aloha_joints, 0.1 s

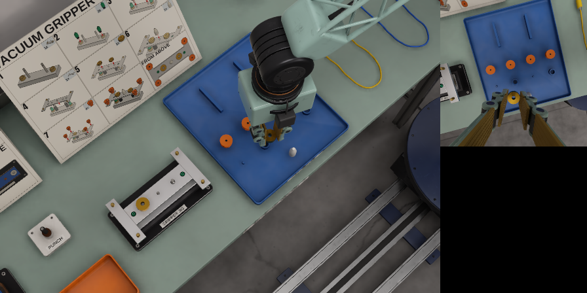R joints 27 38 100 0 43 -94, 720 -350 134, -2 1 -100, -92 40 2, 27. Torso joints 145. Base. Camera 1113 -64 1301, -24 -27 -93, -75 66 0
[0.470, 0.667, 1.752, 0.005, 0.747, -1.636, 0.15, 0.145, 0.000, 0.000, 0.000]

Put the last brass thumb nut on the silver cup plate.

[0.458, 0.716, 1.647, 0.002, 0.776, -1.948, 0.00, 0.145, 0.000, 0.000, 0.001]
